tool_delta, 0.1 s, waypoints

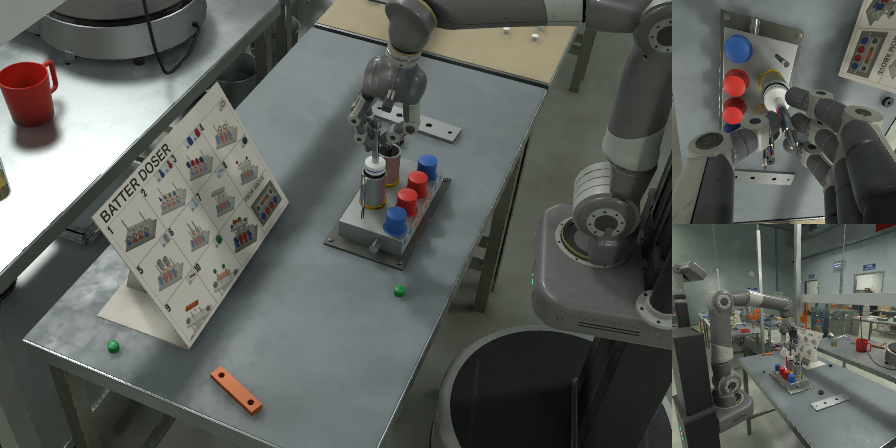R 111 976 1273, -16 99 4, -95 -16 26, 9, tips 0 -15 175, 30 10 176, 0 17 179, -30 11 176. Base. Camera 2017, 2 69 72, 100 -3 0

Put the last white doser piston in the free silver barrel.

R500499502498500500491t500507497i500500500m500489496r500501500
